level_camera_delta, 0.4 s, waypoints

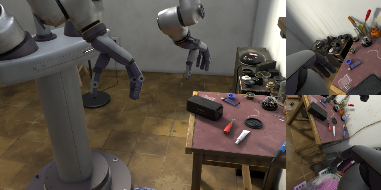R -91 350 657, -13 91 -39, 95 23 21, 90, tips 17 -2 137, 27 104 138, 6 104 138, -17 105 134. L 182 429 950, 2 100 5, -73 5 -68, 80, tips 16 -3 137, 27 -99 138, 5 -99 138, -16 -100 134. Camera 606, -2 48 88, 100 4 0

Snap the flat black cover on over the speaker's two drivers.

R500500500500500500501t499500500i500500500m500500500r500500500 L491488505501502501499t500499500i500500500m500500500r500500500
